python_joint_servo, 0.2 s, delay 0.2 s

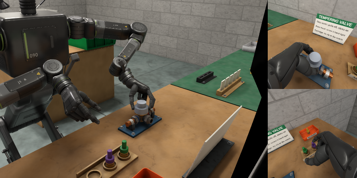R joints 61 33 -75 124 8 -92 140, 498 -48 161, 54 54 -65, 71 -71 0, 45, tips 15 6 124, 15 88 126, 6 44 74, -10 41 66, -21 39 60. L joints 83 60 -109 126 10 -65 154, 488 206 88, 47 -49 -73, -71 -70 1, 54, tips 15 -11 124, 23 -80 125, 6 -80 125, -10 -43 55, -22 -42 50. Torso joints 286. Base. Camera 1042 -486 563, -60 69 -40, 75 66 2
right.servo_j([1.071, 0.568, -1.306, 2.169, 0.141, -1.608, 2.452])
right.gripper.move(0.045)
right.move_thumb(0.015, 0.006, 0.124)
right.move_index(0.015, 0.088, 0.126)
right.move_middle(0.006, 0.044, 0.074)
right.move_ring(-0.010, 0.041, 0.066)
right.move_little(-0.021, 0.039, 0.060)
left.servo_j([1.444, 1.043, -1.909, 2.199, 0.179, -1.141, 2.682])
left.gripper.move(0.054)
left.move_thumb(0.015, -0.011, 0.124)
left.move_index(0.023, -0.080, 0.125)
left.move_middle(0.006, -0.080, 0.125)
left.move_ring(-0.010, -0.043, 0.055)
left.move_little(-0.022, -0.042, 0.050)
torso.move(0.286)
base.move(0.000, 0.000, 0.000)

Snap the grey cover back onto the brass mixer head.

right.servo_j([1.070, 0.569, -1.307, 2.169, 0.140, -1.606, 2.453])
right.move_index(0.016, 0.087, 0.125)
right.move_middle(0.007, 0.043, 0.074)
right.move_little(-0.022, 0.039, 0.059)
left.servo_j([1.445, 1.047, -1.907, 2.203, 0.179, -1.137, 2.680])
left.gripper.move(0.055)
left.move_thumb(0.015, -0.010, 0.125)
left.move_index(0.023, -0.081, 0.125)
left.move_middle(0.005, -0.082, 0.125)
